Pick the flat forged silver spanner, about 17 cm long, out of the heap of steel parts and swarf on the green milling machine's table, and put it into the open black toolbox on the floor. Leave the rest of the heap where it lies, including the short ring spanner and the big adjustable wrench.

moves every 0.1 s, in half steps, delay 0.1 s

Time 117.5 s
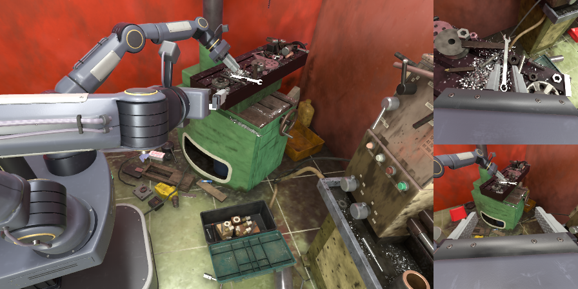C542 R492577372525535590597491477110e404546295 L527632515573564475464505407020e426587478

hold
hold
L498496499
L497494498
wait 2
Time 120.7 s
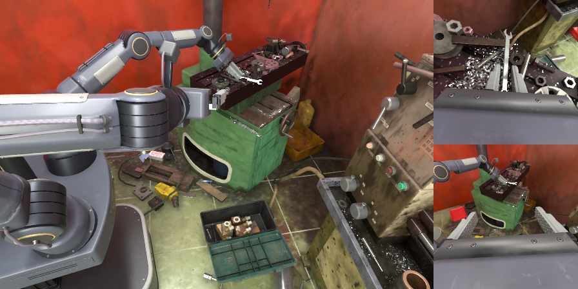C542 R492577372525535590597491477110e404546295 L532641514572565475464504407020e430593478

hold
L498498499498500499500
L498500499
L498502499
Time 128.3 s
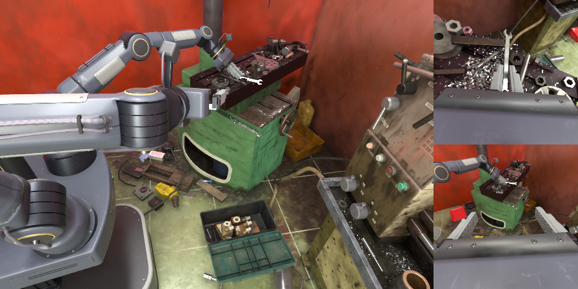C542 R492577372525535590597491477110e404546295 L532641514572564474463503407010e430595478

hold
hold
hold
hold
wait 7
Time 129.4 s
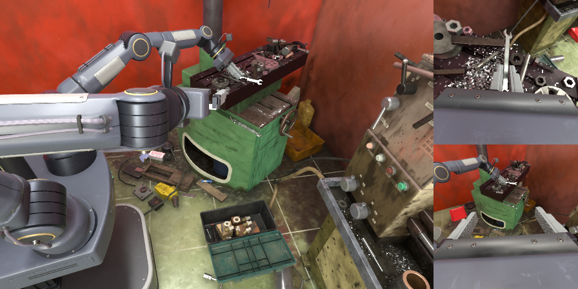C542 R492577372525535590597491477110e404546295 L532641514572564474463503407010e430595478

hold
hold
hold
L498492499500500500495
L497482501500500500495
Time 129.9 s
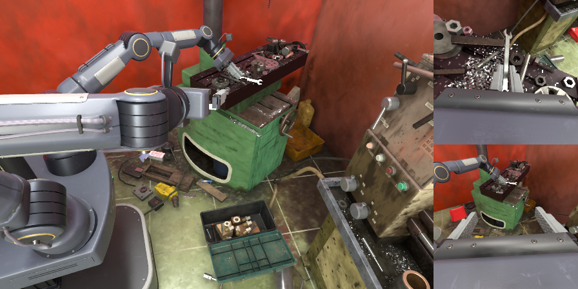C542 R492577372525535590597491477110e404546295 L532641514572564474463503407010e430595478

L497470501500500500495
L498460499
L503452490
L509448480501498503500
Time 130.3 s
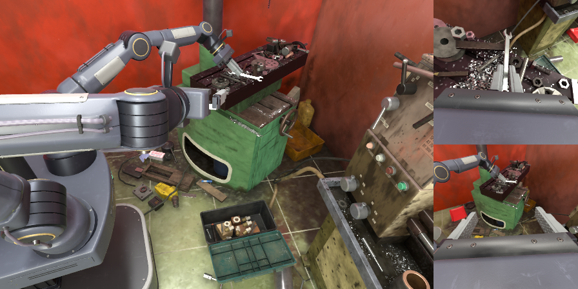C542 R492577372525535590597491477110e404546295 L532634514572564474463503407010e431593477

L527462458501496505500
L542480436500496507500
L553496417500496507500
L557504410500494507500
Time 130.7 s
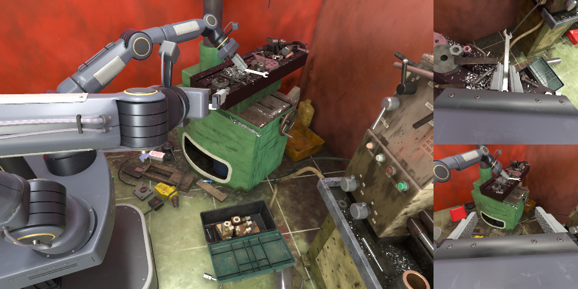C542 R492577372525535590597491477110e404546295 L538628504570568476465502406010e436591470

L559510407501492505500
L556518408501492503500
L551526409500490500500
L548532410498490499500
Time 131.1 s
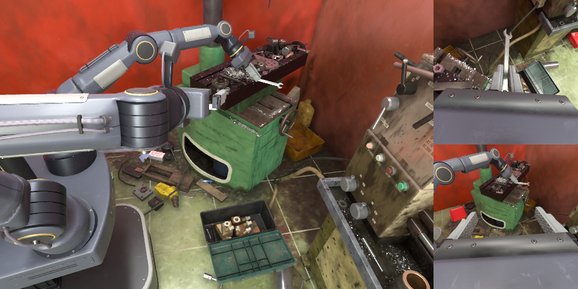C542 R492577372525535590597491477110e404546295 L551632485568570480471501404010e442588459

L545540411499488497500
L542550411499488497500
L535562416499486497500
L526570427498484496500
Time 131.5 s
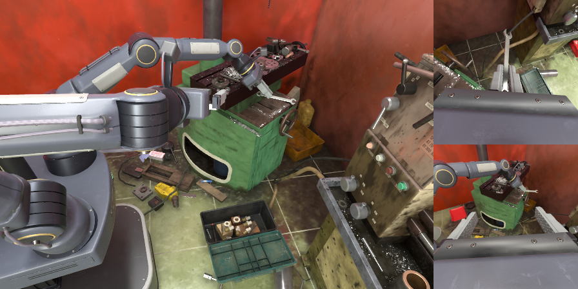C542 R492577372525535590597491477110e404546295 L561641467571569485479500402010e447588449

L516580433499482495500
L507588440499480495500
L499596451498480496500
L491602460499480497500
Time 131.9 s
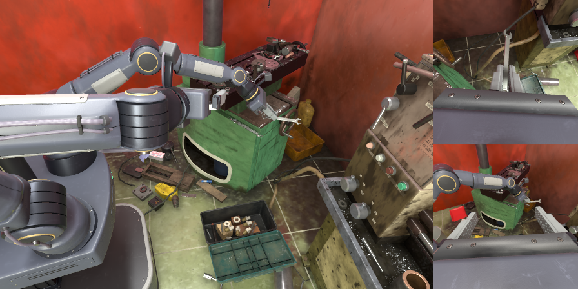C542 R492577372525535590597491477110e404546295 L564658454574567494492500400010e450590440

L482604471501480498500
L477600475500478500500
L472606481500478500500
L470604485500480500500
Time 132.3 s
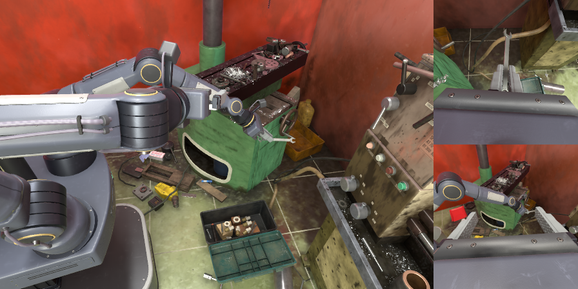C542 R492577372525535590597491477110e404546295 L561678448575566503505499400010e453595435

L463608488499482502500
L461604491499482502500
L460604493499480502500
L460604493499480502500
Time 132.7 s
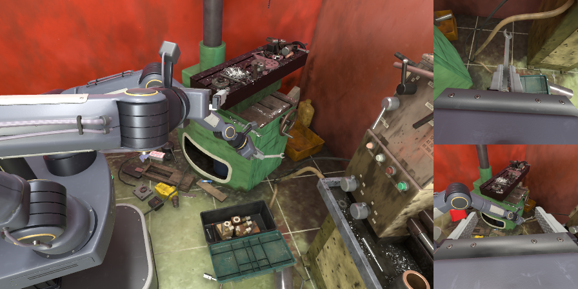C542 R492577372525535590597491477110e404546295 L555700445573567513519499402010e457605431

L460602493498480503500e512568463
L459602495498480503500e509572468
L460602493498482503500e506576474
L456604495498480503500e502582473
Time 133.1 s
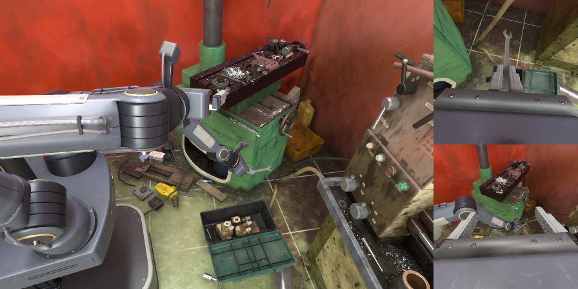C542 R492577372525535590597491477110e404546295 L546724444568569524535498406010e460622424

L458600496500480504500e497584473
L464588495501482503500e493578477
L467574497501486503500e490566485
L471562497499488502500e490556489
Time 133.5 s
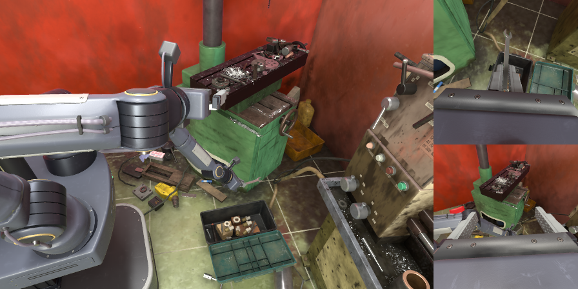C542 R492577372525535590597491477110e404546295 L538744443563571532547499412010e459638419

L479542500499490502500
L485528498
L492512498500498500500
hold
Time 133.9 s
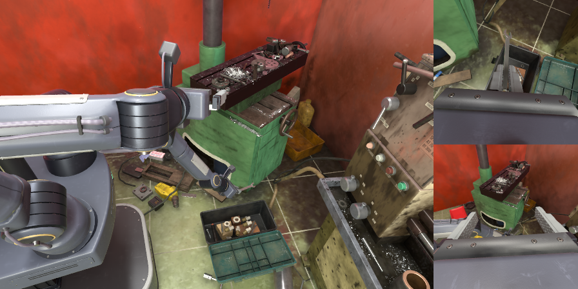C542 R492577372525535590597491477110e404546295 L534753442560572535552499414010e457644419

hold
hold
hold
hold
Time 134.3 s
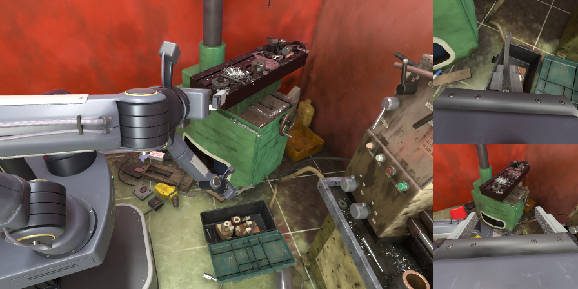C542 R492577372525535590597491477110e404546295 L534753442560572536552499414010e457644419

L501498503
hold
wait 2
R497500501 L500500500
R497508501e502508501 L500506500e500512500
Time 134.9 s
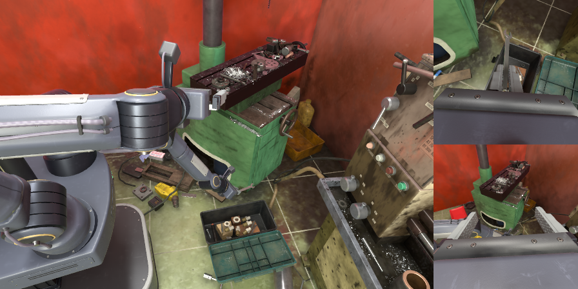C542 R492577372525535590597491477110e404546295 L534753443560572536552499414010e457645419

R497520501e502520501 L500518500e500522500
R497530501e502532501 L497530501e500534500
R497538501e503538499 L497540501e500542500
R497548501e504542500 L497548501e496552502
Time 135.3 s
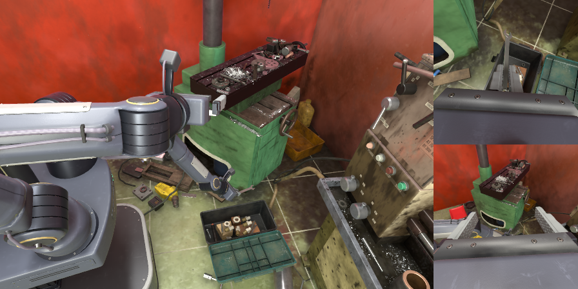C542 R492582372525535590597491477110e404552295 L534758442560572536552499414010e457651419

R499550502e504542500 L500550500e496556502
R499546502e503542502 L500546500e499550502
R497540501e502542501 L500538500e500542500
R496540500e500542500 L500538500e500542500
